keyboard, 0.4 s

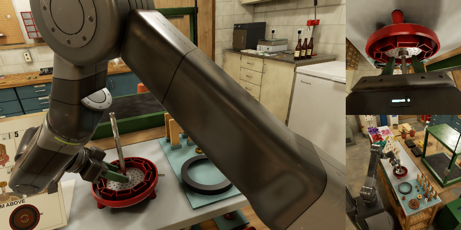R -192 394 485, 54 73 42, -61 0 79, 46. Base. Camera 471, -3 41 91, 100 7 0

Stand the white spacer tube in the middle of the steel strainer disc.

> a8 r45 s57
